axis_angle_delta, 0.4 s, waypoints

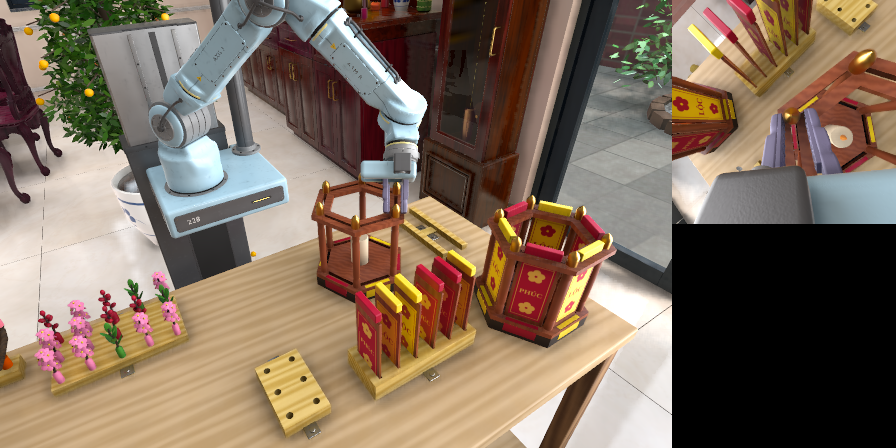R 586 281 196, 56 -40 -72, -57 -82 1, 21. Camera 1103 -141 615, -72 39 -57, 50 87 -4

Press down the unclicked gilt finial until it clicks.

position: 0.1 0.0 0.2; rotation: 0.95 0.26 -0.16 0.5; gripper: 3.0
